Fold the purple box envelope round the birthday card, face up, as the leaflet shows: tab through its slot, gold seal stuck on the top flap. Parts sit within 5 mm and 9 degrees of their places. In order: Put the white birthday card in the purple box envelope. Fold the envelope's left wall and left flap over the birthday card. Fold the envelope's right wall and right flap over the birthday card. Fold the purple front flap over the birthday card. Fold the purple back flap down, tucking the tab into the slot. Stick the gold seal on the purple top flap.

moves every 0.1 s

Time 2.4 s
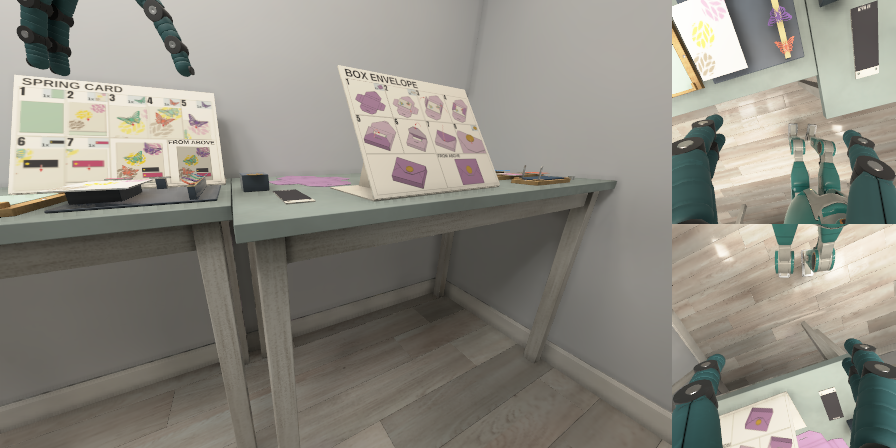C517 R522471297500600500401500490126t500425646i512574647m488574647e595425296 L432473329501600500599499511126t500575645i512426647m488426647e387428271

hold
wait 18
R500498500 L500498500
R500492500e498503506 L500492500e498503504
R500485499e496502510 L501484499e498501505
R500480500501500500500e496496508 L500479500501500500500e499494504
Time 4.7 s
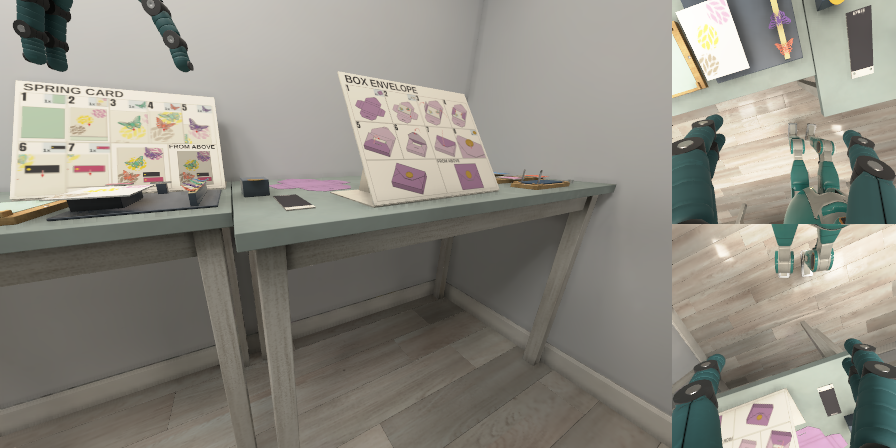C517 R522470296500600500401500490126t500425646i512574647m488574647e595429298 L433472328501600500599499511126t500575645i512426647m488426647e387432272

R500476499e496491505 L500475500e501490503
R500474499e495488503 L500473499e503488503
R500478500e497487501 L501478499e502487502
R500479500e498485500 L501478500e502484500
R500478499501500500500e498483498 L500477500501500500500e502481499
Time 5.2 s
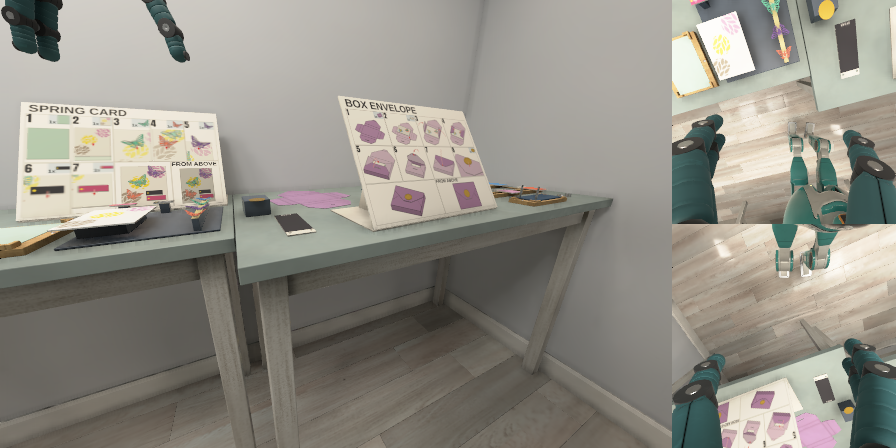C517 R522468294500600501401500490126t500425646i512574647m488574647e593435298 L433470326501600501599499511126t500575645i512426647m488426647e388437272

R500478499e499482497 L500478499e502482498
R500479499e499482496 L500479499e503481498
R500479500e499482496 L500478500e504480497
R500479500e499481494 L500479500e504480497
R500479500e499481493 L500479500e506480496
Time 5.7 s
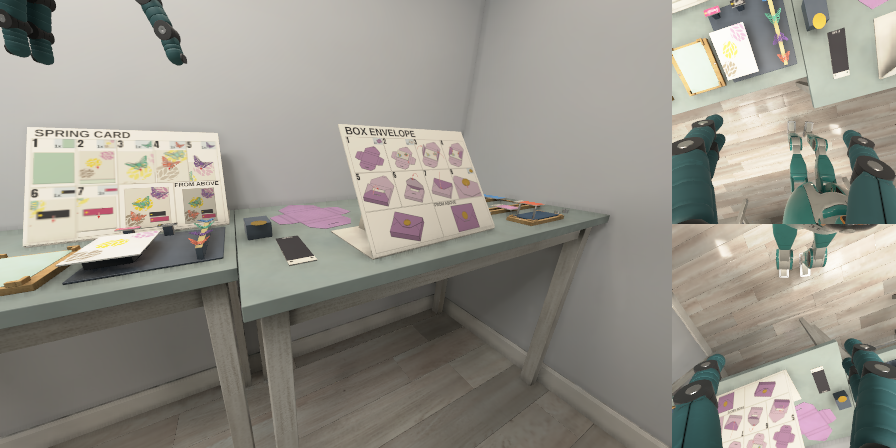C517 R522470293500600502401500490126t500425646i512574647m488574647e592437294 L433472324501600502599499511126t500575645i512426647m488426647e390439268

R500483500e499485494 L500483500e506483496
R500484500e499487493 L500485500e506484496
R500487501e499488492 L501488501e508485495
R500495502499500500500e499495493 L500498502499500500500e508491497
R500501503498500500500e498503498 L500504503498500500500e505500500
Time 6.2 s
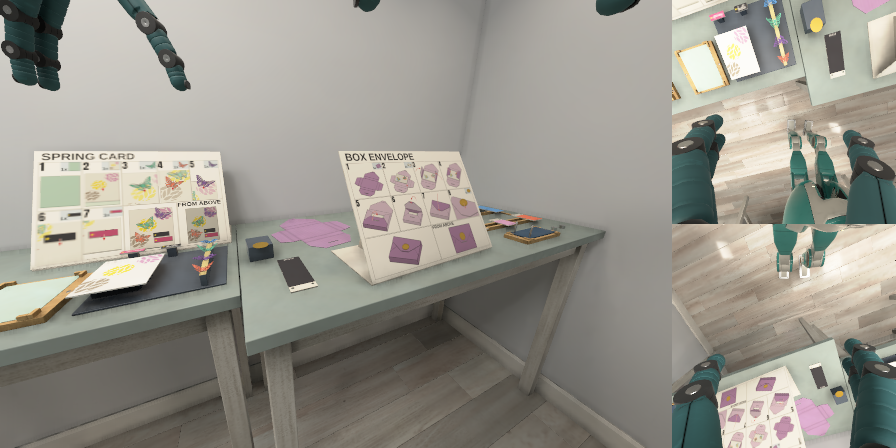C517 R523478292500600501401500490126t500425646i512574647m488574647e592445288 L433480324501600501599499511126t500575645i512426647m488426647e394446265

R500504503 L500506502
hold
hold
hold
B501499501
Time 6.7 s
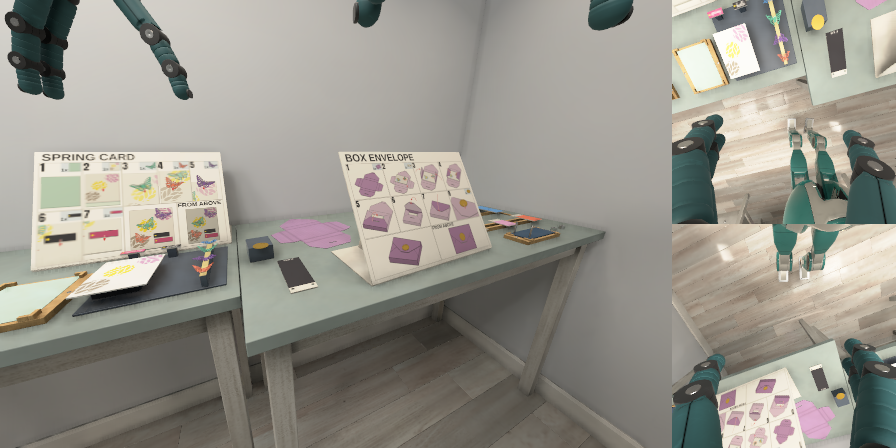C517 R523478292500600500401500490126t500425646i512574647m488574647e592447289 L433481324501600500599499511126t500575645i512426647m488426647e394447266

B506496505
B516489513
B527482522
B536476529
B542472534
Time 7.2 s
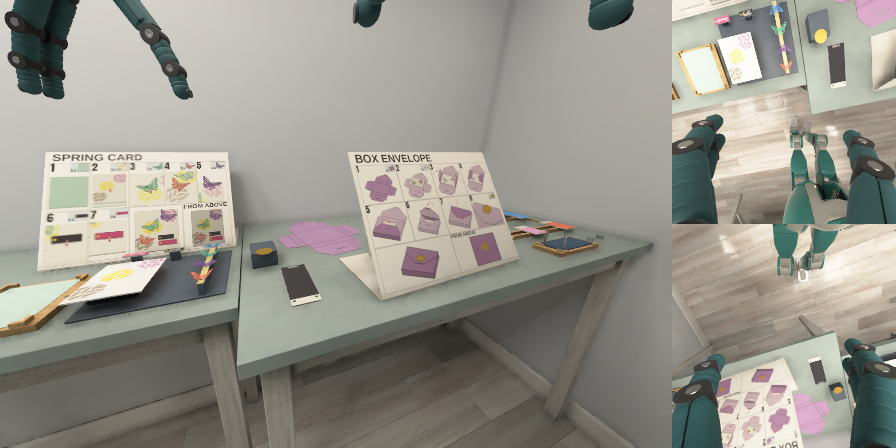C517 R523478292500600500401500490126t500425646i512574647m488574647e591446285 L433481324501600500599499511126t500575645i512426647m488426647e394446265

B546470537
B547470539
B545471538
B541473534
B534477528
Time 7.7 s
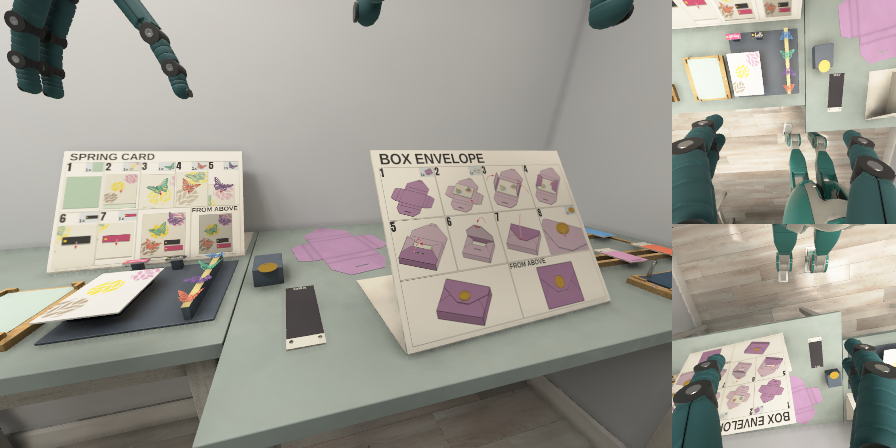C517 R523478292500600500401500490126t500425646i512574647m488574647e591446285 L433481324501600500599499511126t500575645i512426647m488426647e394446264

B525483521
B516489513
B506496506
hold
B500500500
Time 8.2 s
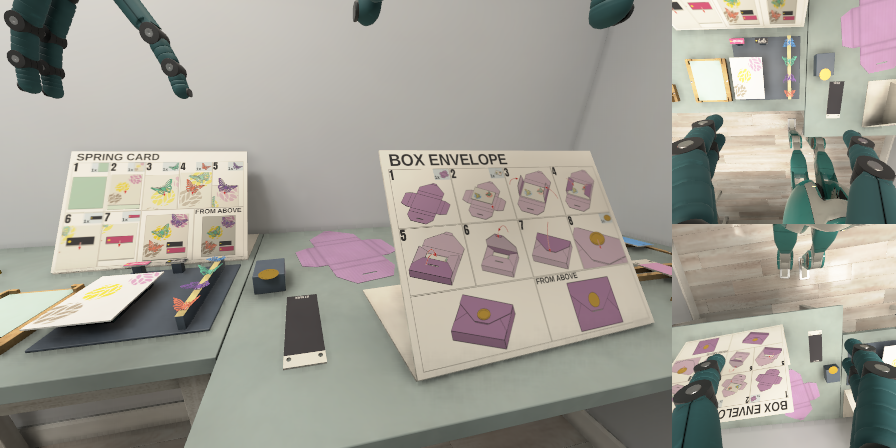C517 R523478292500600500401500490126t500425646i512574647m488574647e592446289 L433481324501600500599499511126t500575645i512426647m488426647e394446266

B502499501
B503498502
B504497503
B505496504
B505496504
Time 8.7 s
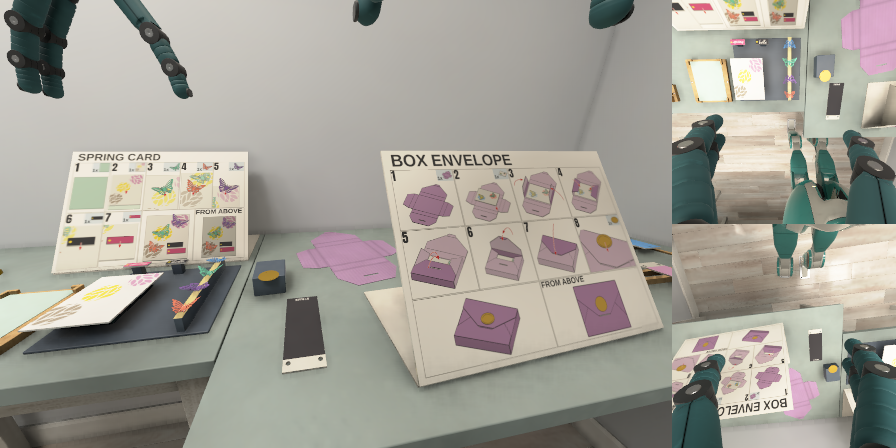C517 R523478292500600500401500490126t500425646i512574647m488574647e592446289 L433481324501600500599499511126t500575645i512426647m488426647e394446266

B505496504
B506496505
B507496506
B507495506
B507495506
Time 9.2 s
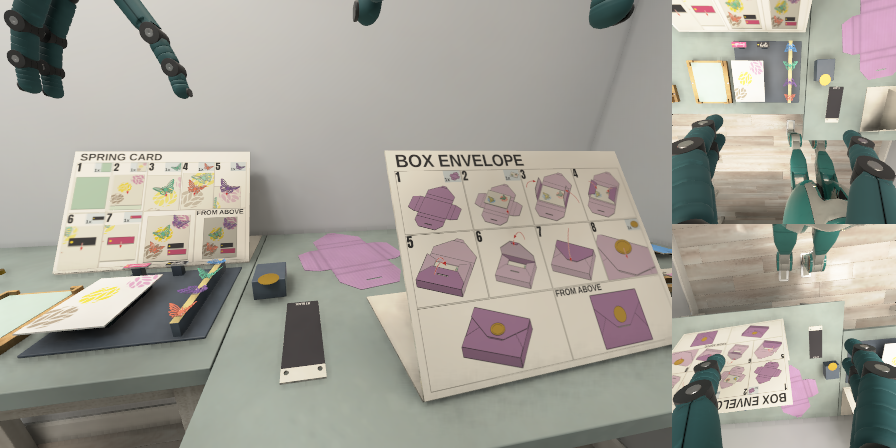C517 R523478292500600500401500490126t500425646i512574647m488574647e592446288 L433481324501600500599499511126t500575645i512426647m488426647e394446265

B508495506
B508494507
B508494507
B508494507
B509494507
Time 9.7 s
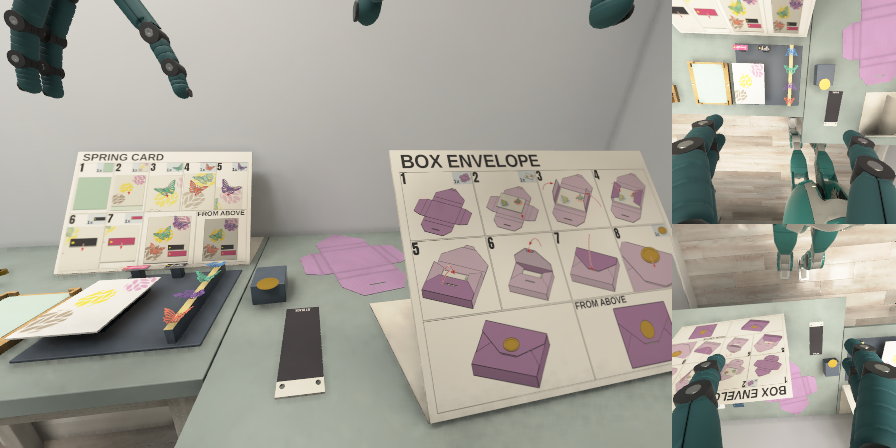C517 R523478292500600500401500490126t500425646i512574647m488574647e592446289 L433481324501600500599499511126t500575645i512426647m488426647e394446265

B509494508
R500500500 B509494507
B509494507
B508494507
B508494507
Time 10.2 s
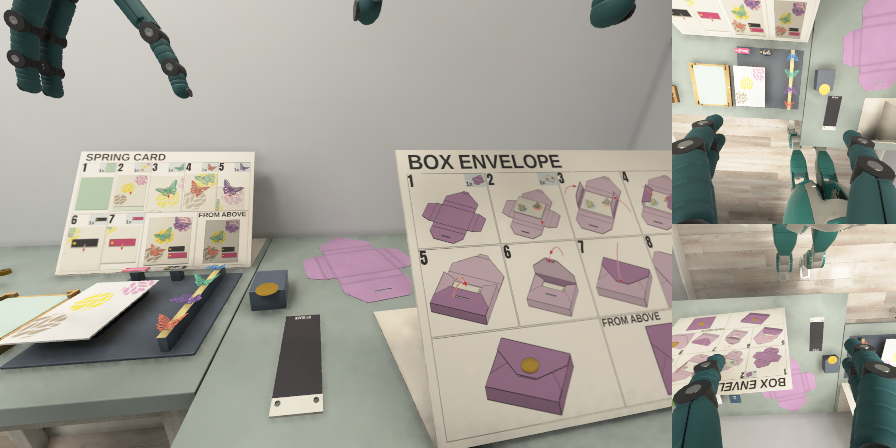C517 R523478292500600500401500490126t500425646i512574647m488574647e592446288 L433481324501600500599499511126t500575645i512426647m488426647e394446265

B508495507
B508495506
B507495506
B506495506
B506496505
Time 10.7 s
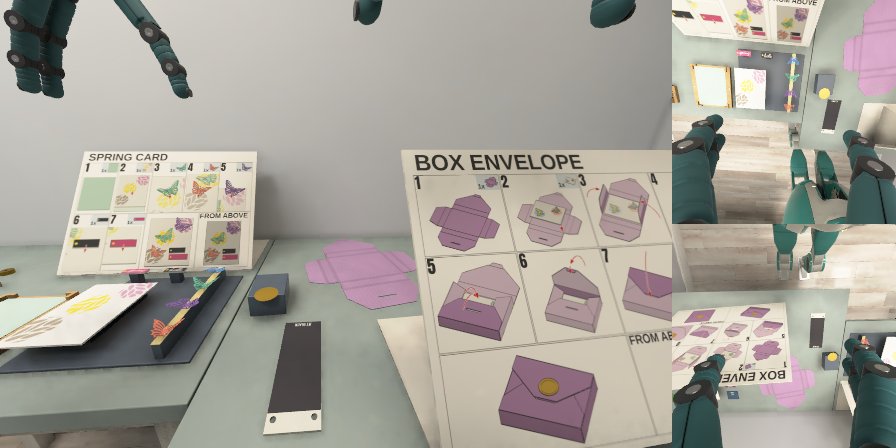C517 R523478292500600500401500490126t500425646i512574647m488574647e592446289 L433481324501600500599499511126t500575645i512426647m488426647e394446265

B506496505
B505496504
B504497504
B504498503
B503498503
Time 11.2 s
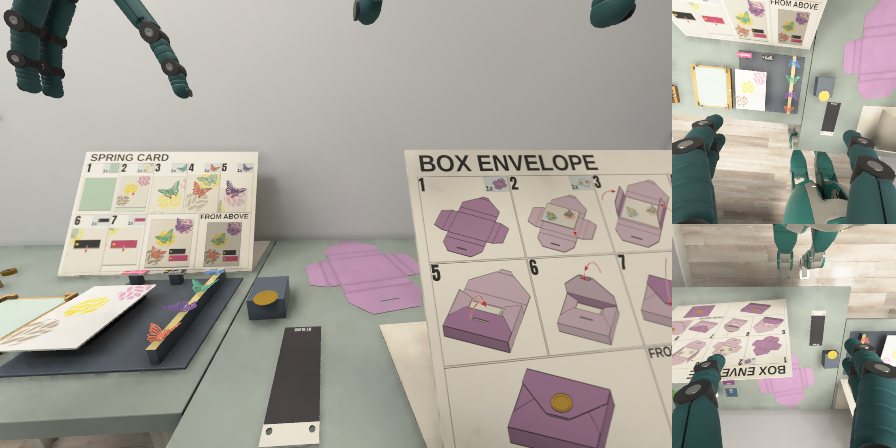C517 R523478292500600500401500490126t500425646i512574647m488574647e592446289 L433480324501600500599499511126t500575645i512426647m488426647e394446265

B502498502
B502499501
hold
hold
hold
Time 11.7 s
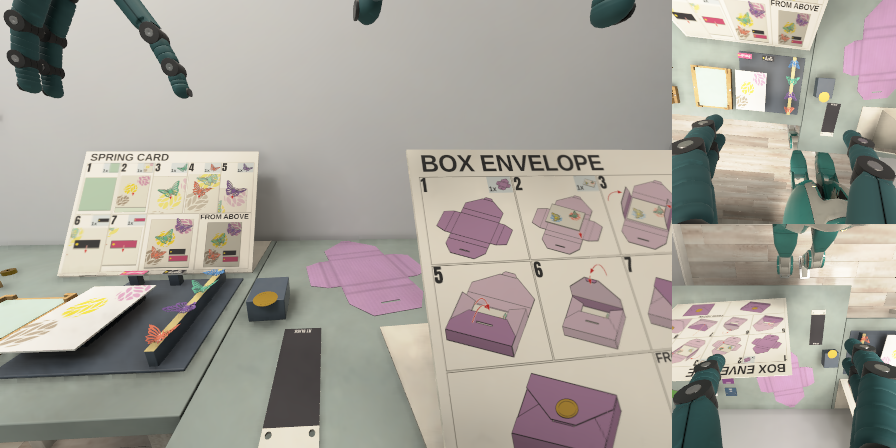C517 R523478292500600500401500490126t500425646i512574647m488574647e592446289 L433481324501600500599499511126t500575645i512426647m488426647e394446265

hold
hold
hold
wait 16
B500499501
B499494505
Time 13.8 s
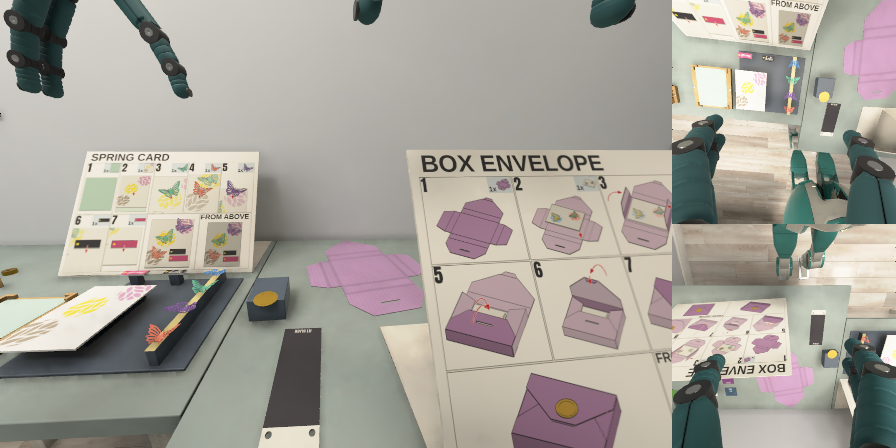C517 R523478292500600500401500490126t500425646i512574647m488574647e592446289 L433481324501600500599499511126t500575645i512426647m488426647e394446266

B498488510
B498482516
B497476520
B497471524
B497468527
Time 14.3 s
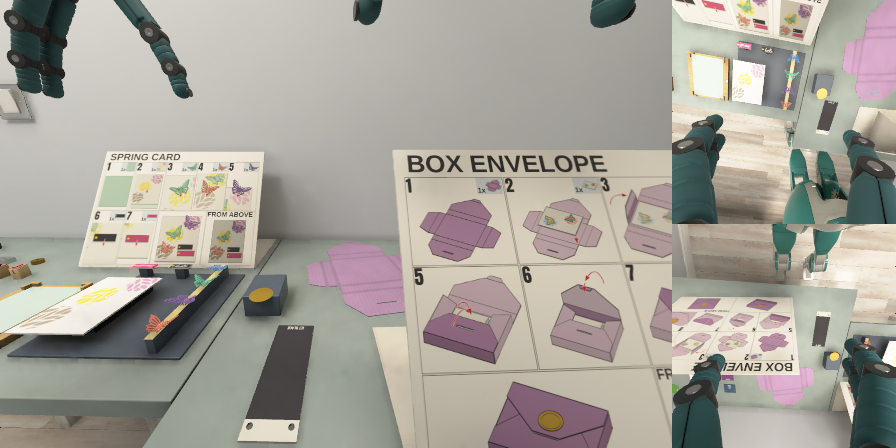C517 R523478292500600500401500490126t500425646i512574647m488574647e591446288 L433481324501600500599499511126t500575645i512426647m488426647e393446267

B496467529
B496466529
B496466529
B496468528
B497471525
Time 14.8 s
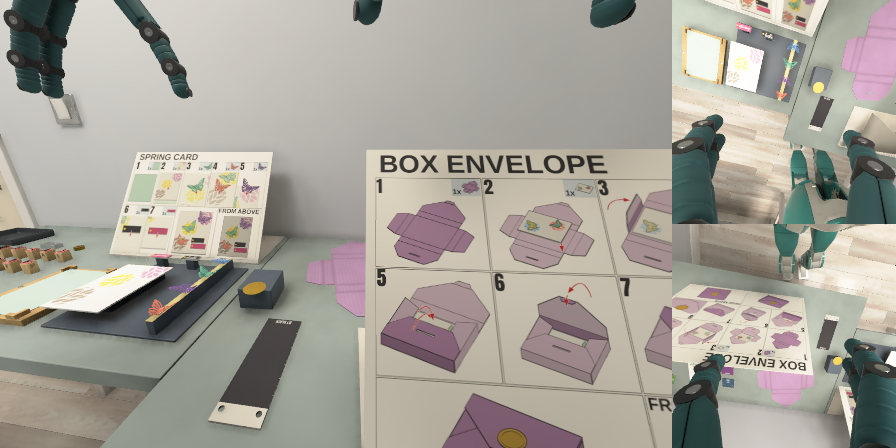C517 R523478292500600500401500490126t500425646i512574647m488574647e591446288 L433480324501600500599499511126t500575645i512426647m488426647e393446267

B497474522
B498479518
B498485513
B499491508
B501496505
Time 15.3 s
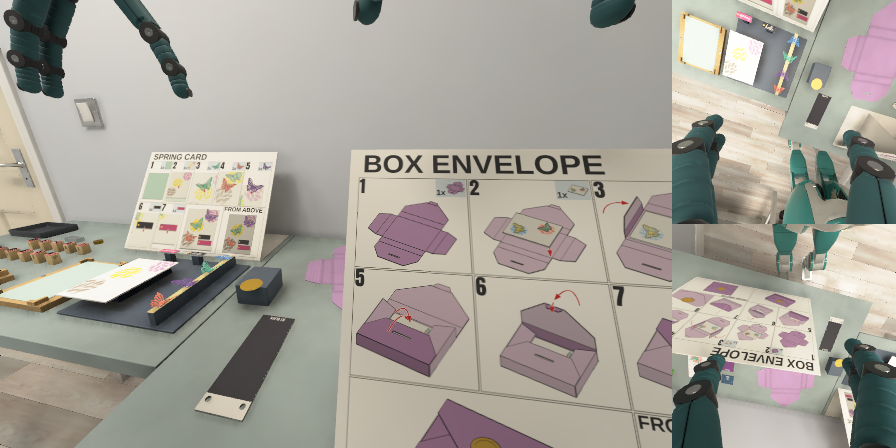C517 R523478292500600500401500490126t500425646i512574647m488574647e591446289 L433480324501600500599499511126t500575645i512426647m488426647e394446265

B509494512
B522487527
B535480543
B542476551
B543476551
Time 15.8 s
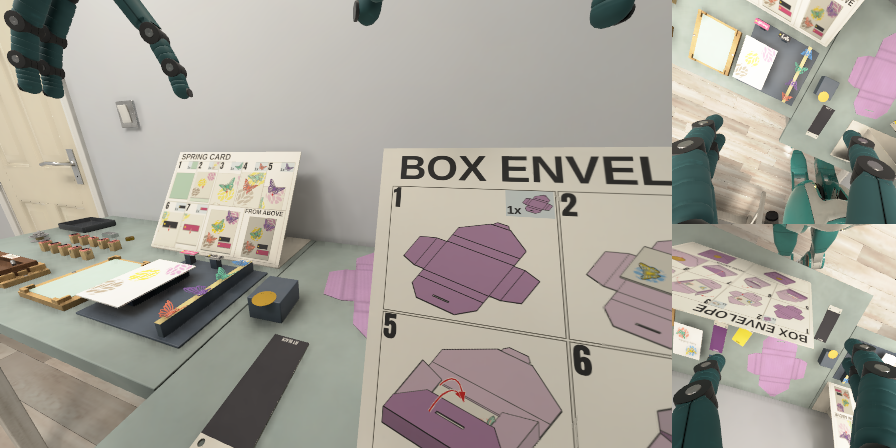C517 R523478292500600500401500490126t500425646i512574647m488574647e592446284 L433481324501600500599499511126t500575645i512426647m488426647e394446265

B536480543
B523487529
B508495512
hold
hold
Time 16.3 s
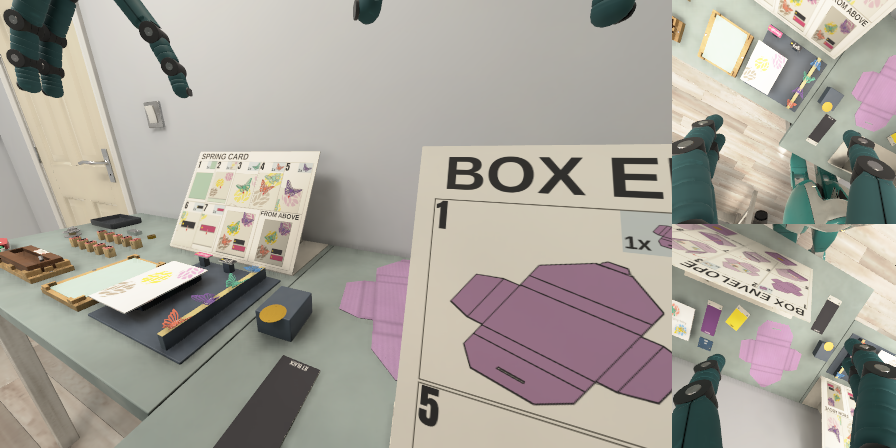C517 R523478292500600500401500490126t500425646i512574647m488574647e592446289 L433480324501600500599499511126t500575645i512426647m488426647e394446266

hold
hold
hold
hold
hold
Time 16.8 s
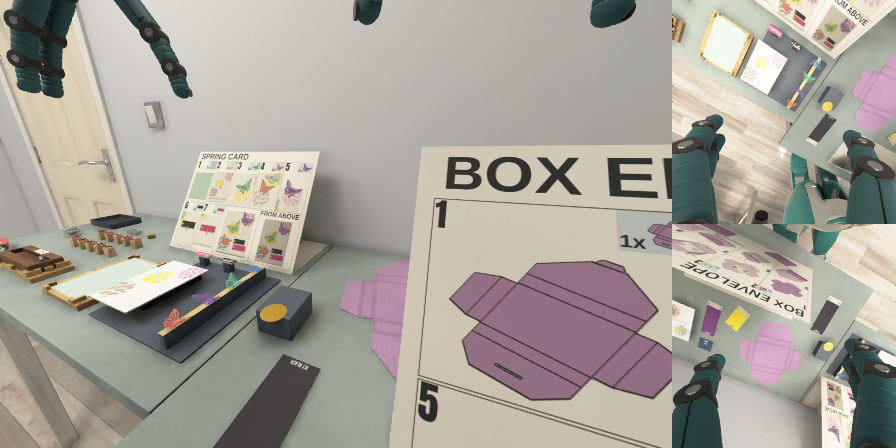C517 R523478292500600500401500490126t500425646i512574647m488574647e592446289 L433480324501600500599499511126t500575645i512426647m488426647e394446266

hold
hold
R510502503500501500500t500503500i500498500m500498500e511496493 L507506502500501499500t500495500i500505500m500505500e502498501
R521504505500502500500t500506502i500496501m500496501e524492485 L515513504500502499500t500488500i500512500m500512500e505497503
R535506507500504500500t500503500i500497500m500497500e536489475 L524520506500503499500t500488500i500512500m500512500e510503508
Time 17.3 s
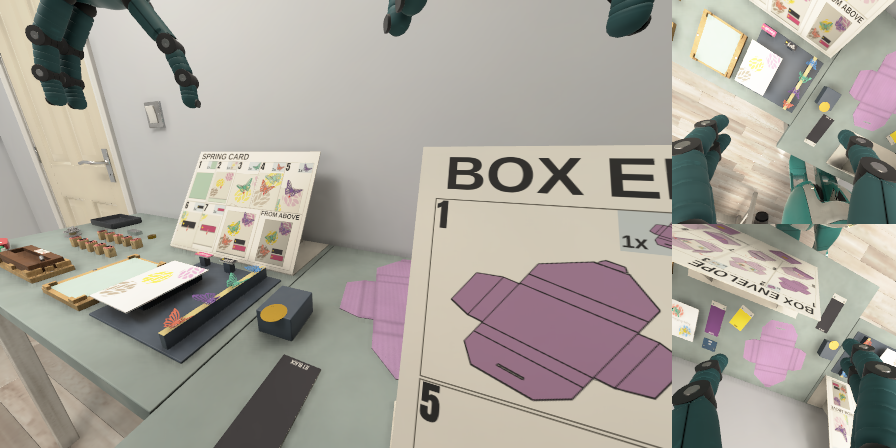C517 R527479293500600500400500491126t500428646i512572647m488572647e597445286 L436483325502600500600498509120t500570646i512432647m488432647e396446266

R545508510500505500500t500505501i500496501m500496501e542489467 L530526508500504498500t500490500i500511500m500511500
R548509512500505501500t500499499i500500499m500500499e540495466 L533528509500505497500t500493500i500511500m500511500
R548510512500505500500t500503501i500497501m500497501e537505469 L533529509500505497500t500495500i500511500m500511500
R548510511500505500500t500497499i500502499m500502499e532508470 L532528509500505497500t500495500i500511500m500511500
R547509510500505500500t500498499e528505469 L532526509500504497500t500494499i500511498m500511498
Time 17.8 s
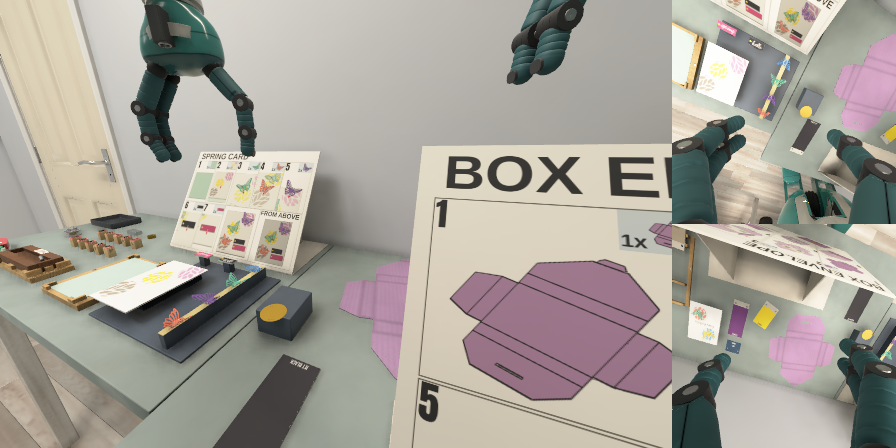C517 R553484299500600500400500501120t500431647i512568647m488568647e618444268 L454498330506600499600494501090t500557646i512449647m488449647e404453274

R545512509500505500500i500502499m500502499 L531528508500504498500t500492500i500511494m500511494
R543515508500505500500 L530529508500504498500t500492499i500512488m500512488
R541518505500505499500 L529528508500504498500t500491498i500512486m500512486
R540521503501505499500 L528530508500504498500t500491495i500509490m500509490
R538524501501505500500 L527530507501504497500t500491492i500503495m500503495
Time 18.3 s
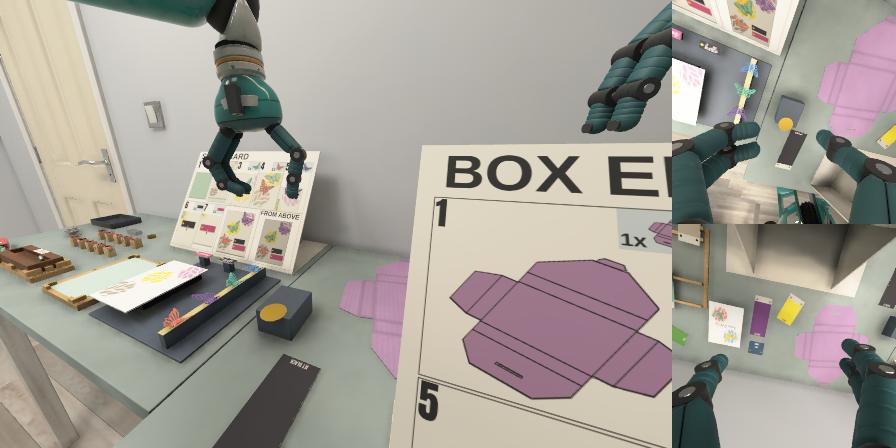C517 R579494303500600500401500511125t500429645i512570647m488570647e630446252 L472516335511599498599489492056t500543642i512469632m488469632e415461281

R536527499500505500500 L527531507501504497500t500490488i500502498m500502498
R534531496500506500500 L526532507500504498500t500489492
R532533495500506500500 L525532507500504498500t500491499i500506498m500506498
R531534494500505500500 L524532507501503498500t500502501i500501500m500501500
R531534494501505499500 L523531506501503498500t500501496
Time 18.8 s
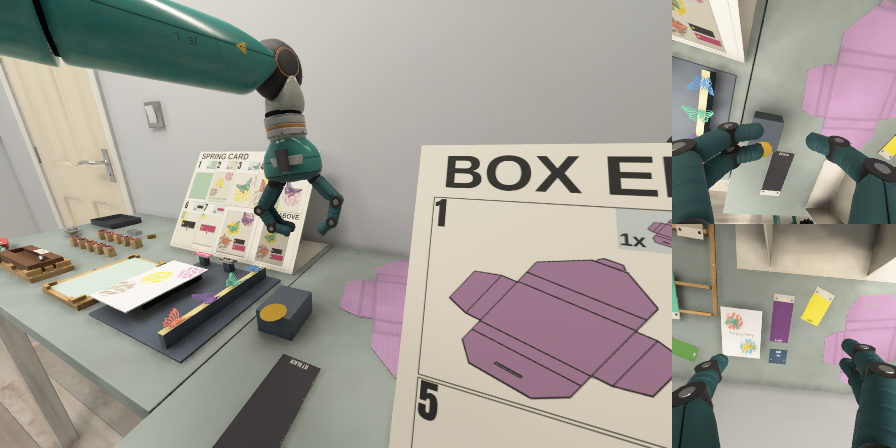C517 R597512301500600499402500521125t500428645i512570647m488570647e635447238 L486533339514599497598485485043t500532635i512472630m488472630e427471285

R531534494501506499500 L521529505500503498500t500500495i500498501m500498501
R530534494500506500500 L519526506500503498500t500499499i500501500m500501500
R530534494500506500500 L516521505t500494499i500506498m500506498
R530534493500505500500 L512516503500502499500t500501500i500501500m500501500
R528531494500505500500 L508511502t500500498i500497500m500497500
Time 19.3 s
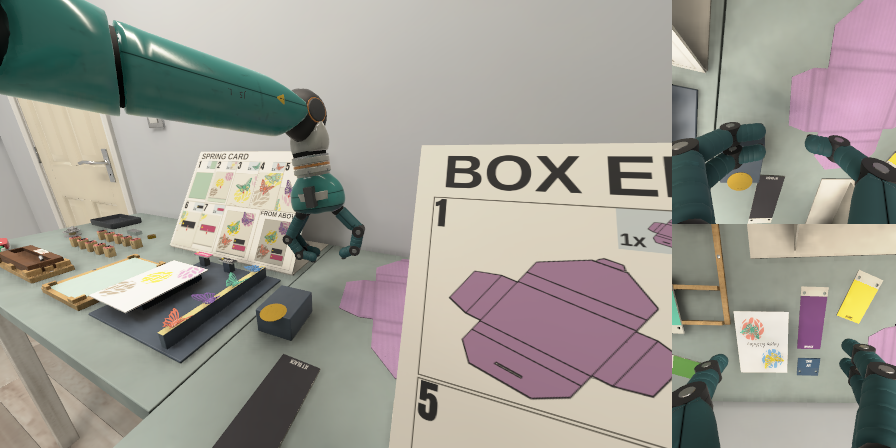C517 R614531297500600499405500531125t500428645i512570647m488570647e637446231 L495545341517598496597483481039t500530631i512474630m488474630e439479285

R525527495501505500500 L505507502i500496501m500496501
R520522496501504500500 L502503501501500500500
R515517496500502499500
R510511497500502499500
R506507499
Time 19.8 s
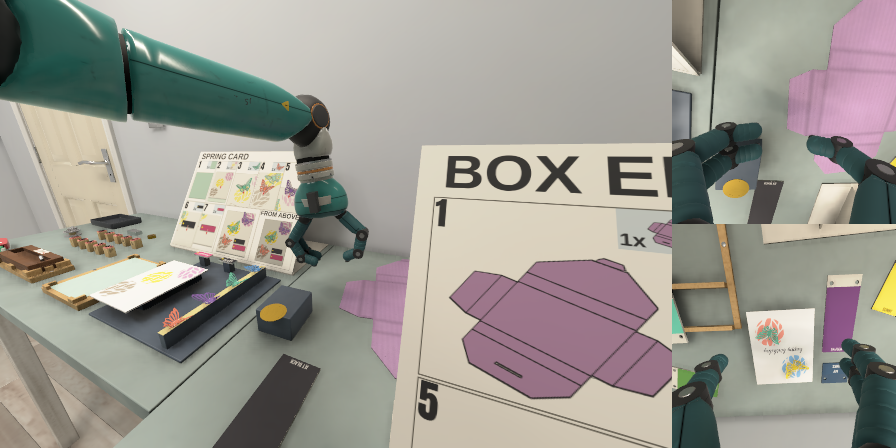C517 R623540295500600500407500537125t500428645i512570647m488570647e637447230 L495547342517599497597483481043t500531629i512471630m488471630e440480285

hold
hold
hold
R501505502
R503511504
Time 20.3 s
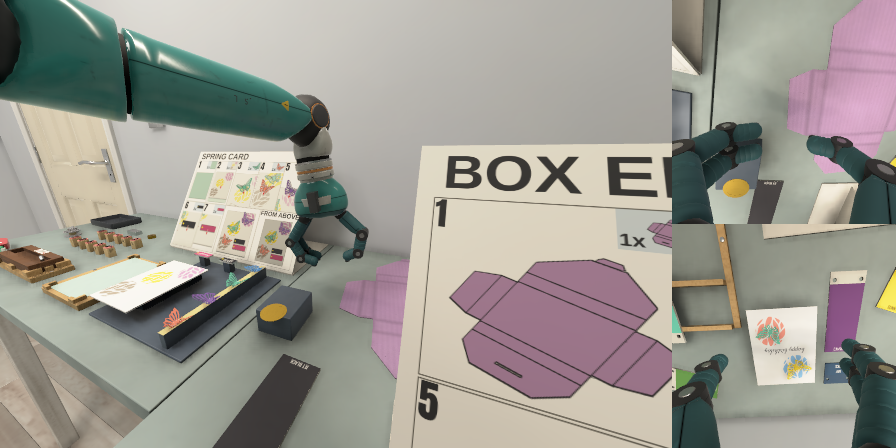C517 R624542296500600500407500537125t500428645i512570647m488570647e637447231 L495547342517599497597483481043t500531629i512471630m488471630e440480285

R505519508
R507524511
R506524510
R504521507
R502519503
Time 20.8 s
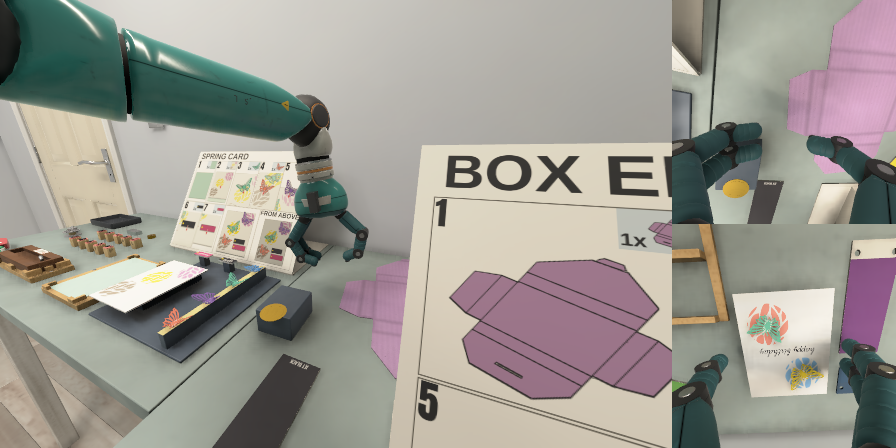C517 R626553300500600500407500537125t500428645i512570647m488570647e637454238 L495547342517599497597483481043t500531629i512471630m488471630e440480285

R501517501
R501512500
R500508501
hold
hold
